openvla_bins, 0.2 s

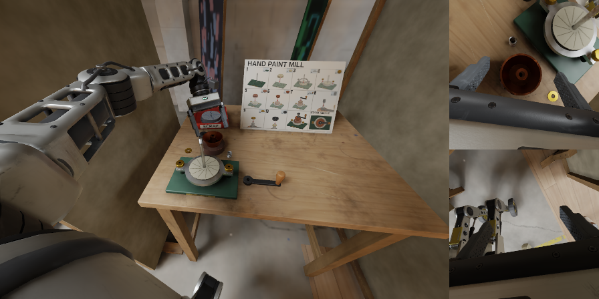R 441 215 147, 0 74 67, 91 28 -31, 110. L -46 -78 558, 29 94 18, -86 34 -38, 106. Base. Head 25 42. Camera 413, 0 -74 -67

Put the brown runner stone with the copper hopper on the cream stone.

128 128 128 128 128 128 255 128 136 135 128 128 128 246 128 128 128 128 128
